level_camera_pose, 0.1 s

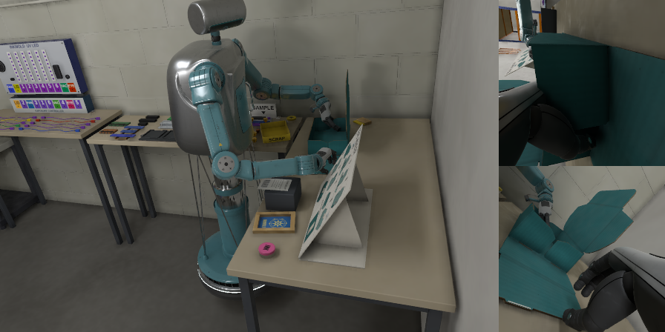R 228 771 1359, 35 84 42, 54 -55 64, 30, tips 15 24 124, 21 69 126, 4 70 125. L 345 794 1769, 63 73 -27, 34 5 94, 0, tips 14 -36 124, 21 -49 125, 4 -53 124. Base. Camera 811, -6 47 88, 99 12 0
R557693590535584542554445564030t500500500i500500500m500500500 L586698692563573473534505594000t500500500i500500500m500500500 B500500500

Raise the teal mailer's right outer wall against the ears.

Rt499500500 L586702692565571472534505594000t502490497i500505498
